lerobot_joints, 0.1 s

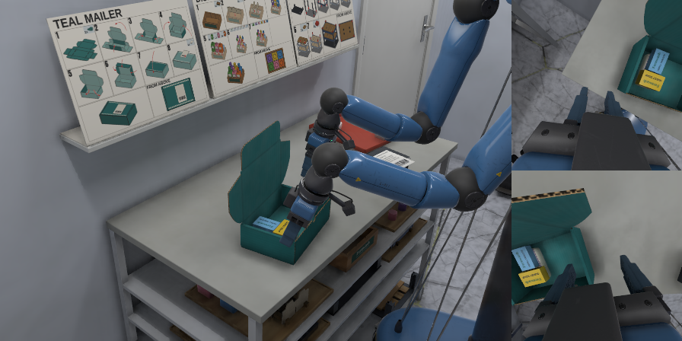R joints -9 9 108 -9 -109 47, 503 -183 139, 16 -13 -98, -66 -75 -1, 84. L joints -2 24 88 8 -93 -23, 640 165 155, 32 -16 -94, -45 -89 0, 34. Torso joints 752. Base. Camera 833 1093 840, -11 -87 -48, -99 12 0
{"right_j1.pos": -9.1, "right_j2.pos": 9.0, "right_j3.pos": 108.5, "right_j4.pos": -9.5, "right_j5.pos": -109.3, "right_j6.pos": 46.7, "right_grip.pos": 89, "left_j1.pos": -1.8, "left_j2.pos": 24.0, "left_j3.pos": 88.0, "left_j4.pos": 8.5, "left_j5.pos": -93.1, "left_j6.pos": -23.3, "left_grip.pos": 36, "t1.pos": 752.0, "forward.pos": 0.0, "left.pos": 0.0, "turn_left.pos": 0.0}

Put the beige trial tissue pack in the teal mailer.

{"right_j1.pos": -2.8, "right_j2.pos": 4.2, "right_j3.pos": 114.1, "right_j4.pos": -8.8, "right_j5.pos": -109.5, "right_j6.pos": 42.1, "right_grip.pos": 89, "left_j1.pos": -1.8, "left_j2.pos": 24.0, "left_j3.pos": 88.1, "left_j4.pos": 8.4, "left_j5.pos": -93.1, "left_j6.pos": -23.3, "left_grip.pos": 36, "t1.pos": 752.0, "forward.pos": 0.0, "left.pos": 0.0, "turn_left.pos": 0.0}
